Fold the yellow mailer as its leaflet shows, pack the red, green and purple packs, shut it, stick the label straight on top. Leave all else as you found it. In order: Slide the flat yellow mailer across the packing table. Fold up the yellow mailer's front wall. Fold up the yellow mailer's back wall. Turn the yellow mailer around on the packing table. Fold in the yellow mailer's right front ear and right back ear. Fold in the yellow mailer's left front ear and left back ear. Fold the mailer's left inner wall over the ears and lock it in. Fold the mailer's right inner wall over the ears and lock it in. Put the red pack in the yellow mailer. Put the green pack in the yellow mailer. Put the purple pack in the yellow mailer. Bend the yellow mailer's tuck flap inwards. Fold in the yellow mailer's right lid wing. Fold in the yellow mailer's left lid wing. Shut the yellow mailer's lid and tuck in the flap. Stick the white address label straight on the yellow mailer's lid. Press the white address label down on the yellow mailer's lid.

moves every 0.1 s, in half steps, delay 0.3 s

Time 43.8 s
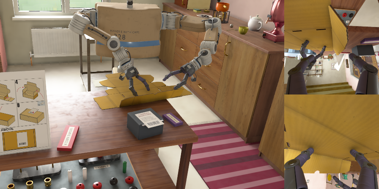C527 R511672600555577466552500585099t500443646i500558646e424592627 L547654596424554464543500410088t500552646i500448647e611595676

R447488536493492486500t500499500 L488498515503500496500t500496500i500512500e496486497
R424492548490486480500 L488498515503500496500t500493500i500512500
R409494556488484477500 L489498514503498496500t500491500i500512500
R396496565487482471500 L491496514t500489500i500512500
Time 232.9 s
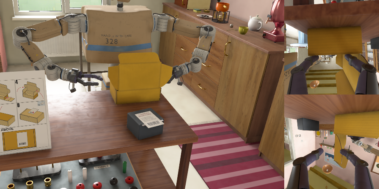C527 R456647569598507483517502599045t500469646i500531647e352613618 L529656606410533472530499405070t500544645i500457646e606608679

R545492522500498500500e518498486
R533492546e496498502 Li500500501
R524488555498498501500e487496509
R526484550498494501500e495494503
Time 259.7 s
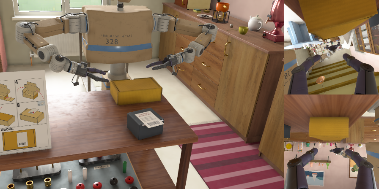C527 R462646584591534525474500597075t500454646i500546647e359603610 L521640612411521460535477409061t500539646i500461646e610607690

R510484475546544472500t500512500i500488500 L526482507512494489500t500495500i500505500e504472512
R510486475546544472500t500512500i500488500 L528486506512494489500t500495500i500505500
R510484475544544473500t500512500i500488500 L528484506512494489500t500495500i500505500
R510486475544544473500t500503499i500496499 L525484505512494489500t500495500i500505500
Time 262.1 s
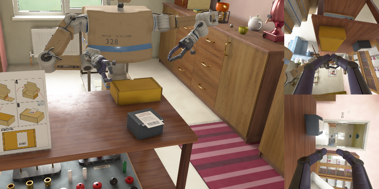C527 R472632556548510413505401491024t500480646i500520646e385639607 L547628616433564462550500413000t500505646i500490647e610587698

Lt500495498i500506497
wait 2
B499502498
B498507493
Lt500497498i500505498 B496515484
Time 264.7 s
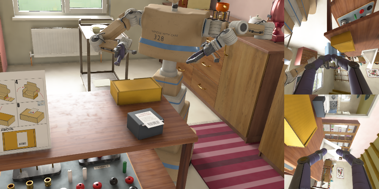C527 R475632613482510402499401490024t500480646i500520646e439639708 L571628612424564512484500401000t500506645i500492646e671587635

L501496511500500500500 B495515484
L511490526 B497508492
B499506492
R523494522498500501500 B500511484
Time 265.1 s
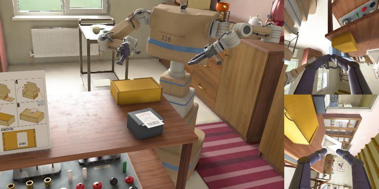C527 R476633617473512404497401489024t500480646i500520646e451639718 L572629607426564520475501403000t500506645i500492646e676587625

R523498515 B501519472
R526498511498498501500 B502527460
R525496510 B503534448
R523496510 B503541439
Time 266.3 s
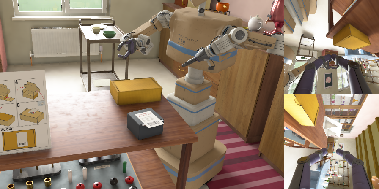C527 R477631641439510421493401492024t500480646i500520646e492642741 L562628596439564547439500421000t500506645i500492646e665588570

B503546433
Lt500498499 B502540441
B501534450
B501527460
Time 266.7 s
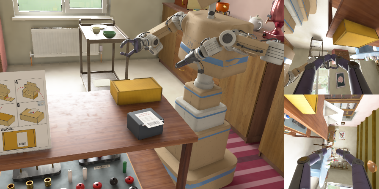C527 R480631653423510437492401494024t500480646i500520646e518642747 L552628589451564559423500436000t500506645i500492646e647588541

R521498498 B501519472
B500511484
hold
hold
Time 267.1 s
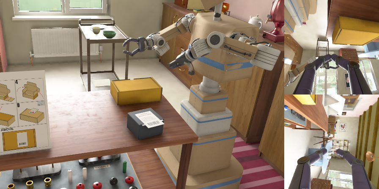C527 R483631660415510448491401495024t500480646i500520646e535642748 L546628587460564565415500448000t500506645i500492646e633588525

hold
hold
hold
hold
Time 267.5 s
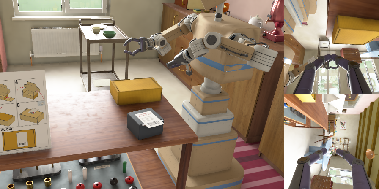C527 R485631662413510452491401496024t500480646i500520646e538642748 L544628587462564567413500451000t500506645i500492646e630588522

R523496497502498504500
hold
hold
R521498496
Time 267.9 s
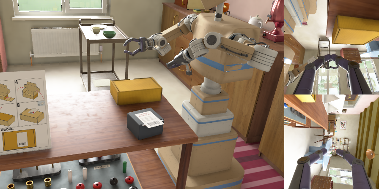C527 R485631662413510451490401496024t500480646i500520646e538642747 L544628586462564567413500451000t500506645i500492646e630588522

Re497494504 L504502503
B500503499
Lt500497499 B499508498
B498515496
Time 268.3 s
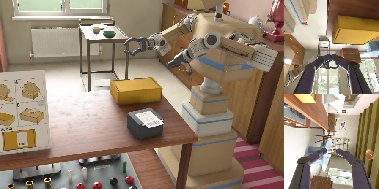C527 R485631662413510451491401495024t500480646i500520646e538642748 L544628586462564567413500451000t500506645i500492646e630588522

B498522494
B497529492
B496536491
B496542489
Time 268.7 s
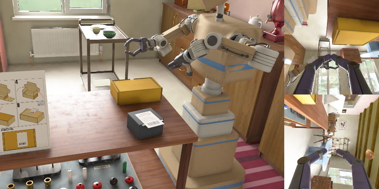C527 R486631661413510451491401495024t500480646i500520646e541643746 L545628585463564567413500451000t500506645i500492646e630588519

B496547488
Lt500498499 B495553486
B494557485
B494561484
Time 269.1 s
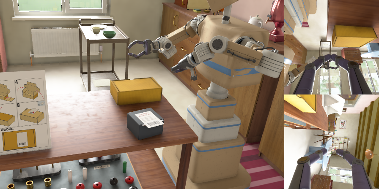C527 R492631651412510454491401496024t500480646i500520646e548643735 L549628573464564568411500454000t500506645i500492646e632588506

B494566483
B494569482
B494572481
B493576480
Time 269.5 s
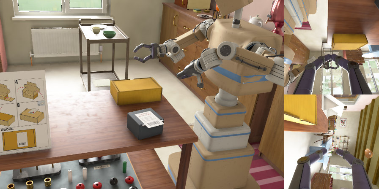C527 R501631633410510458491401496024t500480646i500520646e561643717 L555628553468564570409500458000t500506645i500492646e634588485

B493576480
B493578480
B493578480
B493578480
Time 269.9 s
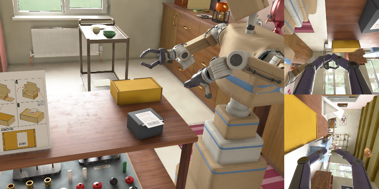C527 R511631612408510463491401496024t500480646i500520646e574643693 L560628529472564571407500463000t500506645i500492646e636588457

B493576480
B493575480
B494570481
B494569482
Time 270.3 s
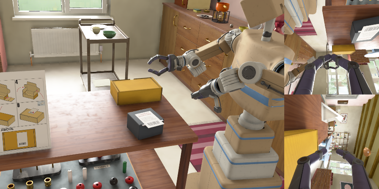C527 R519631591406510468490401497024t500480646i500520646e588643666 L564628506475564573405500468000t500506645i500492646e636588427

B494565483
B494562484
R519498493499500503500 B495558485
R518498491 B495552487
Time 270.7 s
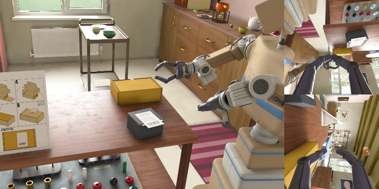C527 R527631567404510473490401497024t500480646i500520646e600643641 L567628479480564574404500474000t500506645i500492646e634588399

B495546488
B496541489
B497534491
B497527493
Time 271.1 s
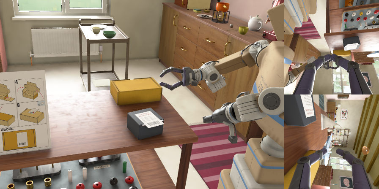C527 R532631551403510477491400498024t500480646i500520646e608643620 L568629462483564575403500477000t500506645i500492646e632588377

B498521494
B499514496
B499508498
hold
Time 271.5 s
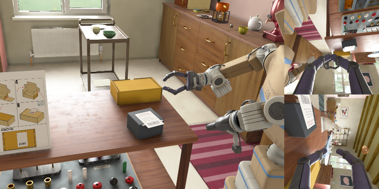C527 R535631540402510480491400498024t500480646i500520646e613643606 L568628449485564575402500480000t500506645i500492646e630588363

R519498493498500501500
hold
hold
hold
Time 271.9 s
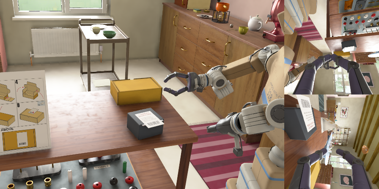C527 R535631538402509481491400498024t500480646i500520646e614643603 L568628447485564575402500481000t500506645i500492646e629588359

R519496488503500501500
hold
hold
R518500482 L505502502
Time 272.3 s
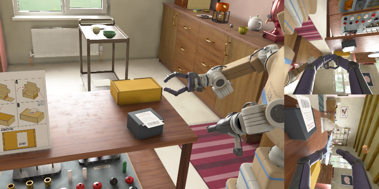C527 R535631538402510481490400499024t500480646i500520646e614643603 L568628447485564575402500481000t500506645i500492646e629588359

R520514443502500504500e489536436
R520530400502502504500e500578374
R518542374499504503500e522590342
R516544375500504500500e538568350
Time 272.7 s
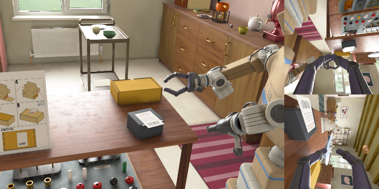C527 R535631537402510481490400499024t500480646i500520646e614643601 L568629447485564575402500481000t500506645i500492646e629588359

R516544379500504500500e530534374
R516546379e514508392
R511544391
R504546412502500499500e495488437
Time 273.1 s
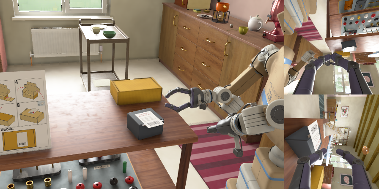C527 R536641513402510483490400499024t500480646i500520646e619661572 L568629447485564575402500481000t500506645i500492646e629588359

R492554454e495492473
R485558492
R489542510
hold
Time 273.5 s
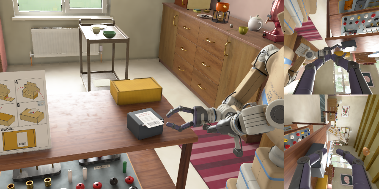C527 R537649494402510485490400498024t500480646i500520646e623662552 L568629447485564575402500481000t500506645i500492646e629588359

hold
hold
hold
hold
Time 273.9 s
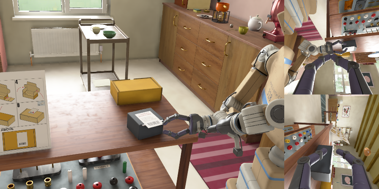C527 R534658493402510485490401498024t500480646i500520646e624663552 L568629447485564575402500481000t500506645i500492646e629588359

R505498504
hold
hold
hold
R489500510
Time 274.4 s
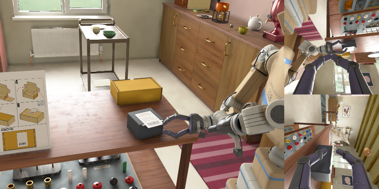C527 R534658493402511485490401498024t500480646i500520646e624663553 L568629447485564575402500481000t500506645i500492646e629588359

R472502519
R466500522
R472498516
R481498512
R487496509
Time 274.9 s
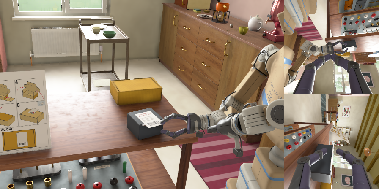C527 R531658495402510485490401498024t500480646i500520646e623663555 L568629447485564575402500481000t500506645i500492646e629588359

R495496507
Lt500497499
R505498502
hold
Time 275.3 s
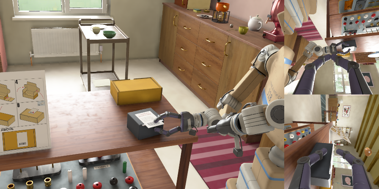C527 R525658497402511485490401498024t500480646i500520646e620662557 L568629447485564575402500481000t500506645i500492646e629588359

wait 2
Rt500505500i500496500
Lt500498499
Rt500505500i500495500
Rt500505500i500495500
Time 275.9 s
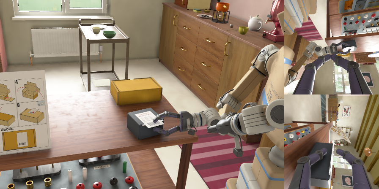C527 R525658498402511485490401498024t500480646i500520646e620661557 L568629447485564575402500481000t500505645i500492646e629588359

Rt500505500i500495500
Rt500505500i500495500
Rt500505500i500495500
Rt500505500i500495500
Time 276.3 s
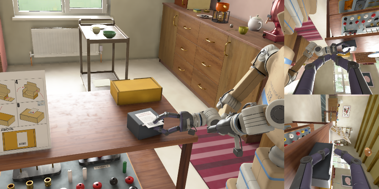C527 R525658498402511485490401498011t500487646i500514646e620661557 L568629447485564575402500481000t500506645i500492646e629588359

Rt500505500i500495500
Rt500502499i500496498
R505492502t500507495i500487493
R503486501t500515491i500476486
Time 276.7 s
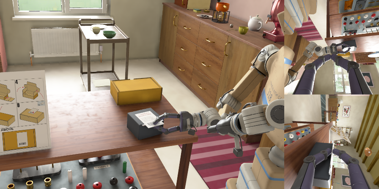C527 R525658498402511485490401498001t500492646i500510647e620661557 L568629447485564575402500481000t500506645i500492646e629588359

R504476500t500519489i500472483
R505470502
R505468502
R505466502499502503500
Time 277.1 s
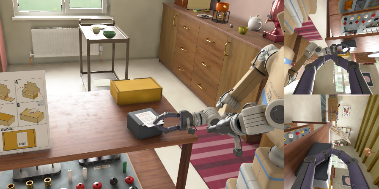C527 R524657498402511485490401498000t500495645i500506645e620661557 L568629447485564575402500481000t500506645i500492646e629588359

R506462499e477482494
R507458501
R507454501
R510452502
